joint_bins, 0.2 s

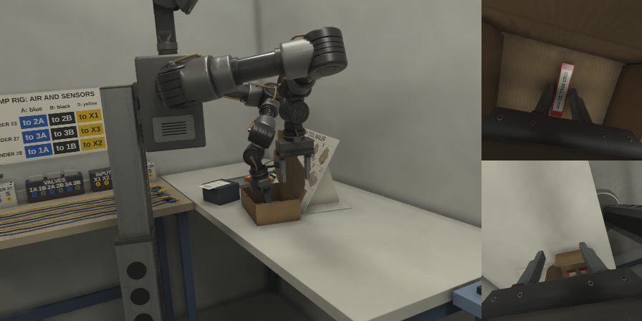R joints 101 23 -112 126 -66 -3 98, 406 -142 197, 0 7 -100, -100 -5 0, 66. L joints 79 5 -126 117 -67 -37 25, 366 106 30, 21 1 -98, 5 -100 0, 31. Torso joints 883. Base. Camera 46 -1415 540, 14 97 -21, 98 -16 -7

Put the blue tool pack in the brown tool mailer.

127 128 127 128 128 127 128 154 137 126 129 137 124 133 139 73 130 128 128 128
